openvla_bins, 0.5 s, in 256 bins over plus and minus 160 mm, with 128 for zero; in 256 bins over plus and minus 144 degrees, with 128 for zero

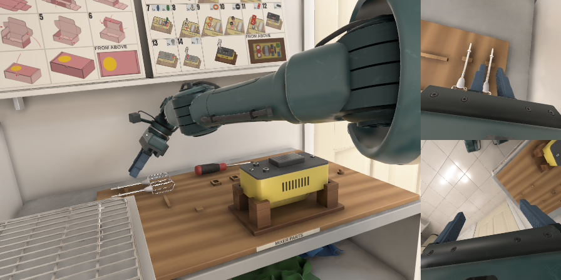R 481 -215 579, 9 97 25, -98 4 18, 110. L -217 88 813, -53 85 -1, -34 -20 92, 22. Base. Camera 1213, -9 -97 -25

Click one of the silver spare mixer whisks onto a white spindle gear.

128 128 128 128 128 128 255 129 145 132 128 128 128 52 128 128 128
